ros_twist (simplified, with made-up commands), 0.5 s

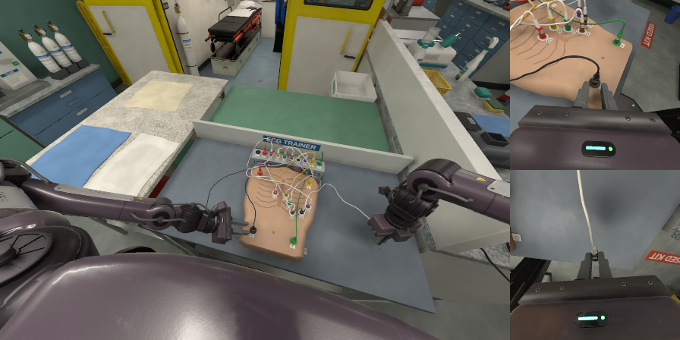R 376 -338 136, -15 -13 -98, 33 -94 7, 12. L 306 103 105, 26 -73 -63, -92 -39 7, 22. Base. Camera 125 17 720, 58 15 -80, 26 -97 0

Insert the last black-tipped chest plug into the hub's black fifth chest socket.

right_twist: {linear: {x: 0.137, y: 0.137, z: 0.080}, angular: {x: 0.12, y: -0.52, z: -0.12}}
right_gripper: {position: 0.000}
left_twist: {linear: {x: -0.006, y: 0.046, z: 0.086}, angular: {x: 0.27, y: 0.51, z: 0.41}}
left_gripper: {position: 0.026}
cmd_vel: {linear: {x: 0.000, y: 0.000}, angular: {z: 0.000}}
